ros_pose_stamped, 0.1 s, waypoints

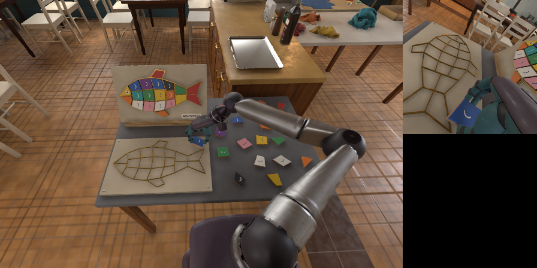R 485 139 67, -15 9 -98, 22 97 5, 42, tips 15 18 124, 23 75 125, 6 76 125, -10 42 56, -22 42 51. Base. Head -3 52. Camera 18 149 706, 62 -3 -79, -5 -100 0
pose: {position: {x: 0.4847, y: 0.1389, z: 0.0666}, orientation: {x: -0.108, y: -0.990, z: -0.037, w: 0.081}}
gripper: {position: 0.0420}
thumb: {thumb_x: 0.0154, thumb_y: 0.0183, thumb_z: 0.1244}
index: {index_x: 0.0235, index_y: 0.0750, index_z: 0.1252}
middle: {middle_x: 0.0059, middle_y: 0.0755, middle_z: 0.1253}
ring: {ring_x: -0.0096, ring_y: 0.0419, ring_z: 0.0563}
little: {little_x: -0.0217, little_y: 0.0416, little_z: 0.0512}
base: {forward: 0.0000, left: 0.0000, turn_left: 0.000}
head: {pan: -0.049, tilt: 0.903}

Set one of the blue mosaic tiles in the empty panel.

pose: {position: {x: 0.4706, y: 0.2598, z: 0.0666}, orientation: {x: 0.044, y: -0.999, z: -0.008, w: 0.027}}
gripper: {position: 0.0278}
thumb: {thumb_x: 0.0163, thumb_y: 0.0316, thumb_z: 0.1223}
index: {index_x: 0.0226, index_y: 0.0686, index_z: 0.1243}
middle: {middle_x: 0.0057, middle_y: 0.0694, middle_z: 0.1240}
ring: {ring_x: -0.0097, ring_y: 0.0421, ring_z: 0.0559}
little: {little_x: -0.0214, little_y: 0.0417, little_z: 0.0507}
base: {forward: 0.0002, left: 0.0003, turn_left: 0.000}
head: {pan: -0.052, tilt: 0.902}
